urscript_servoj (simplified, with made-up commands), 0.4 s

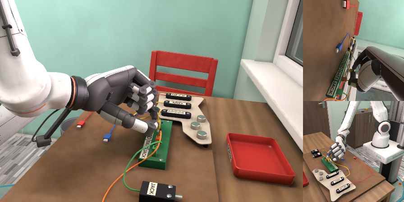R joints 28 17 140 -55 -80 -23, 581 -10 835, 91 5 -42, -1 99 10, 0, tips 24 50 154, 26 79 157, 9 64 89, -15 60 80, -31 59 73. Torso joints 397. Base. Camera 621 -515 1106, -12 91 -40, 99 15 6
servoj([0.4863, 0.2914, 2.4430, -0.9584, -1.3918, -0.4073])
rq_move(255)
set_thumb([0.024, 0.050, 0.154])
set_index([0.026, 0.079, 0.157])
set_middle([0.009, 0.064, 0.089])
set_ring([-0.015, 0.060, 0.080])
set_little([-0.031, 0.059, 0.073])
set_torso([0.397])
set_base([0.000, 0.000, 0.0000])

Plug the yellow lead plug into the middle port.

servoj([0.4770, 0.2964, 2.4586, -0.9141, -1.3890, -0.4449])
set_thumb([0.025, 0.059, 0.151])
set_index([0.028, 0.070, 0.152])
set_middle([0.010, 0.063, 0.089])
set_ring([-0.015, 0.061, 0.080])
set_little([-0.030, 0.059, 0.073])
